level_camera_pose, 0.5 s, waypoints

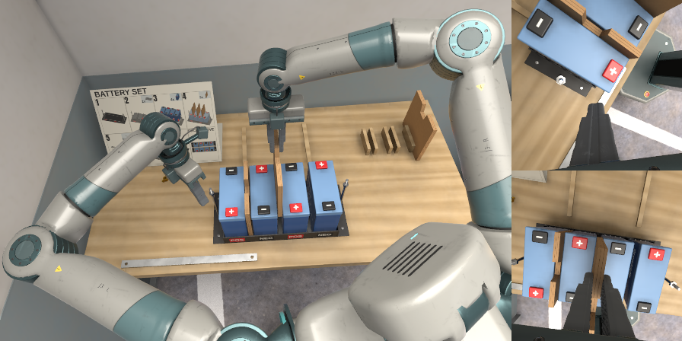R 12 745 563, 0 100 0, 100 0 4, 12. L -196 835 456, 20 97 -16, 65 -26 -71, 0. Base. Camera 1072, -5 84 55, 100 6 0
R503686391500600500600500504012 L451709364520597484565474429000 B500500500

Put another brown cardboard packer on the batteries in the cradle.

R503709391500600500600500504008
